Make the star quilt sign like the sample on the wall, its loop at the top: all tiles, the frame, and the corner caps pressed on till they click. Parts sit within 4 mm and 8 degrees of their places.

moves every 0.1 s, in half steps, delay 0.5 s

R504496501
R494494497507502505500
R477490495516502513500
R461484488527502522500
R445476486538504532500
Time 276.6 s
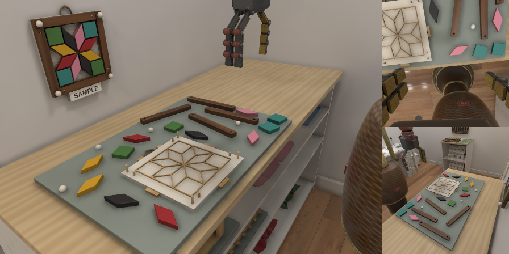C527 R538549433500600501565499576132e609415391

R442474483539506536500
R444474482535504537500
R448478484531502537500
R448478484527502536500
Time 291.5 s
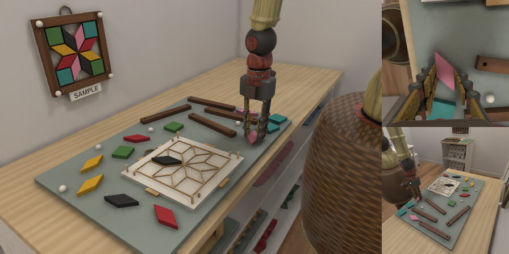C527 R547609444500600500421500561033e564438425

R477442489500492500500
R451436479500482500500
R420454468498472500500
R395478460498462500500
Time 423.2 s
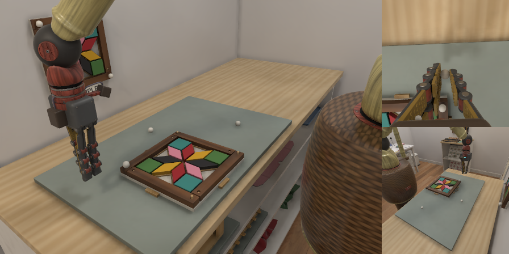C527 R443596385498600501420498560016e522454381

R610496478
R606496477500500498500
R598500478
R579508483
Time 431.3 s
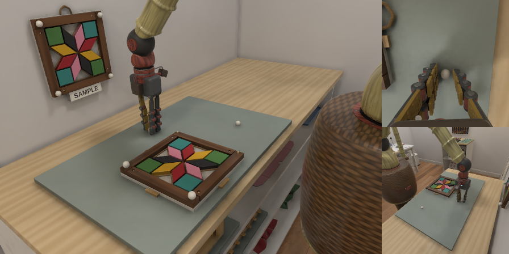C527 R464610465499600500420499560028e528466426

hold
hold
hold
R504494501
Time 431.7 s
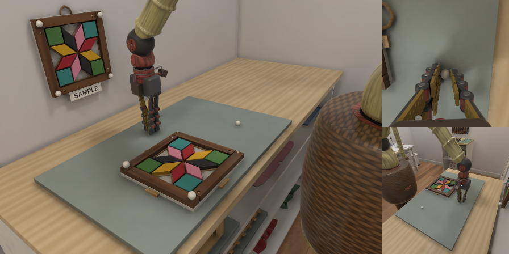C527 R464610465499600501420499560016e528466426

R504482501
R504466499
R513446492
R527436482
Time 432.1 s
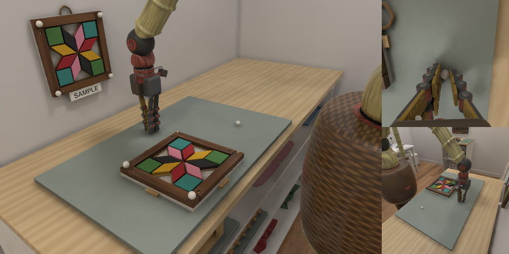C527 R464610465499600501420499560016e528466426

R550446465
R570466450
R577482447
R572492450
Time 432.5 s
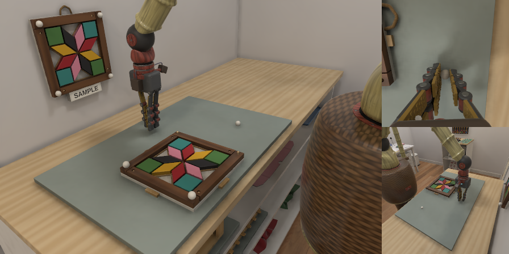C527 R465604464499600501420499560016e531461424

R558506460
R543514472
R522518485
R509514495
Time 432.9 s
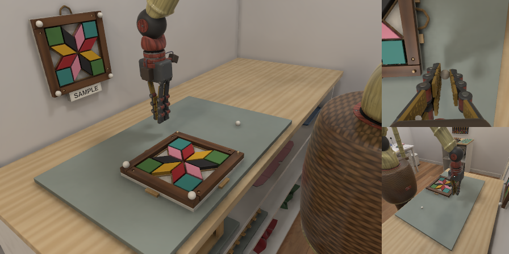C527 R477596454498600501420498560016e540448418

R502506500
hold
hold
hold
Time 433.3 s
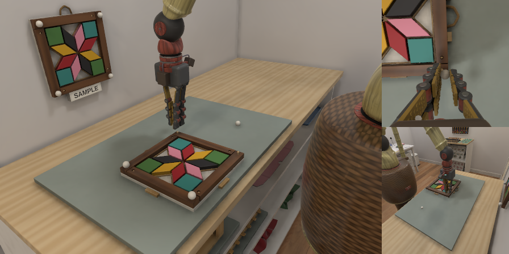C527 R487599448499600501420499560016e543446415

hold
hold
R506502501
R508508499
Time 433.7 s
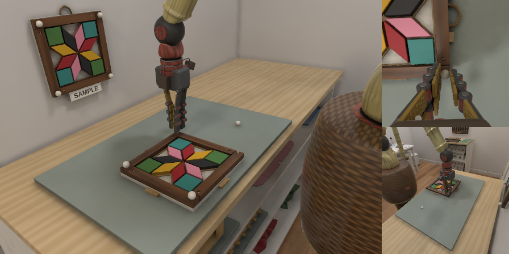C527 R486600448499600500420499560016e542447416

R508512499
R504510501
R502508500
R502508500
R502506500
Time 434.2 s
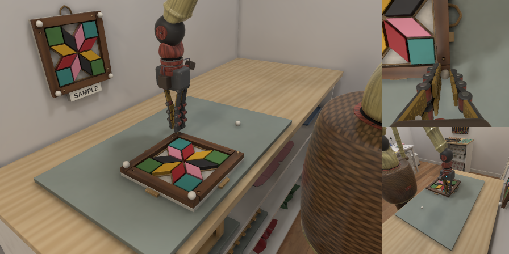C527 R487601448499600500420499560016e542447416

R504504501
R504506501
R504508501
hold
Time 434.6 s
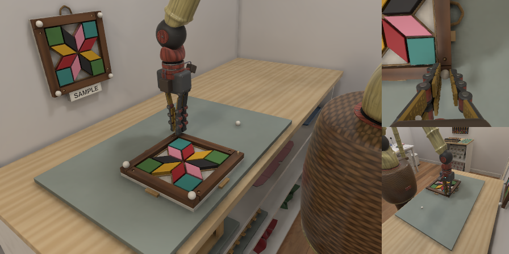C527 R487603448499600500420499560016e541449417

hold
R504502501
R504498501500500500510
R504496501500500500508
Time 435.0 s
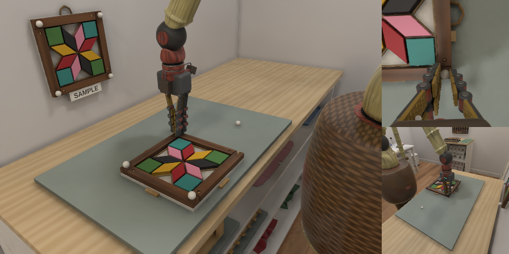C527 R487604448499600500420499560016e541449417

hold
hold
hold
R502496500
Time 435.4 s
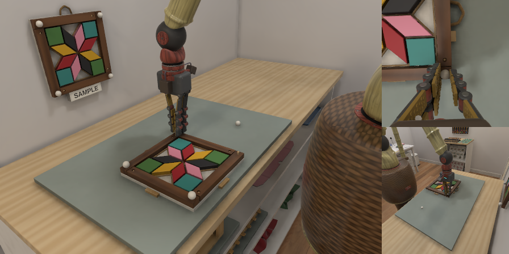C527 R487604448500600500420500560016e541449417

R502494500
R506478501
R516462504500500500504
R542456518
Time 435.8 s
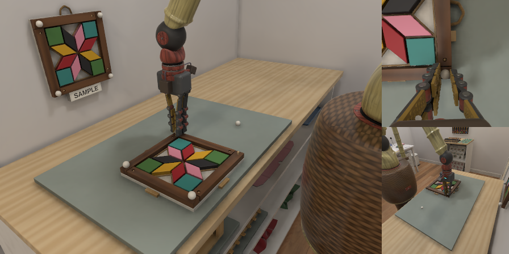C527 R487604448500600500420499560023e541449417

R574462531
R601478543
R614492549
R618498552
